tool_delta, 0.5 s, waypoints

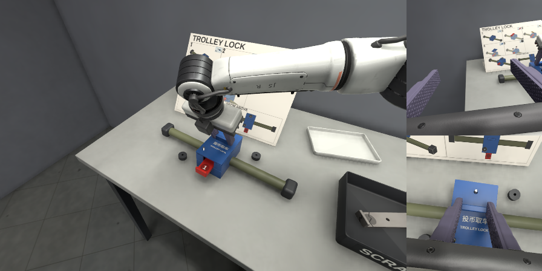R 57 368 388, 27 88 39, 82 0 -57, 43. L -430 196 253, 54 7 84, 84 -3 -54, 128. Base. Camera 1253, 0 68 73, 100 0 0

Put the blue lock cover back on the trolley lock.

R499500502501500499512 L500501500 B500500500
